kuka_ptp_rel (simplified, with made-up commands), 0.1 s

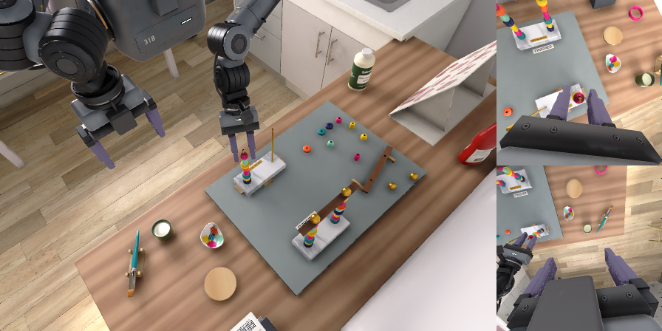R joints 148 -6 142 70 84 66 -128, 530 -313 432, 0 0 -100, 0 -100 0, 94. L joints 112 7 -107 96 -58 -6 -30, 538 -83 180, 43 -25 -87, -50 -86 0, 34. Torso joints 650. Base. Camera 949 -357 894, -44 31 -84, 64 77 -6

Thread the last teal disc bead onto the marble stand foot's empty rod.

L: PTP_REL {A1 0.26, A2 0.41, A3 0.22, A4 0.79, A5 -0.28, A6 -0.03, A7 0.36}
